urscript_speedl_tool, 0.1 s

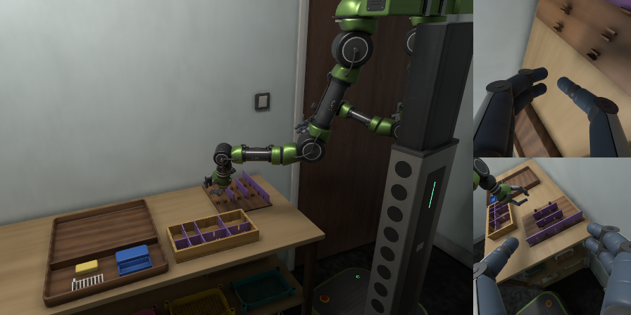R 304 511 1547, -87 48 -13, -4 19 98, 90, tips 0 -54 145, 12 53 147, -12 53 147. L -132 703 1330, -46 67 58, 51 74 -44, 12, tips 0 15 146, 12 -14 147, -12 -14 146. Base. Camera 1592, -1 39 92, 100 2 0

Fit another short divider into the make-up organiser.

speedl(in_tool([0.000, 0.000, 0.000, 0.00, 0.00, 0.00]), a=5) # right
rq_move(72) # right
set_thumb([0.000, 0.000, 0.000]) # right
set_index([0.000, 0.000, 0.000]) # right
set_middle([0.000, 0.000, 0.000]) # right
speedl(in_tool([0.101, 0.008, 0.025, -0.07, -0.24, -1.14]), a=5) # left
rq_move(229) # left
set_thumb([0.000, 0.000, 0.000]) # left
set_index([0.000, 0.000, 0.000]) # left
set_middle([0.000, 0.000, 0.000]) # left
set_base([0.000, 0.000, 0.00])
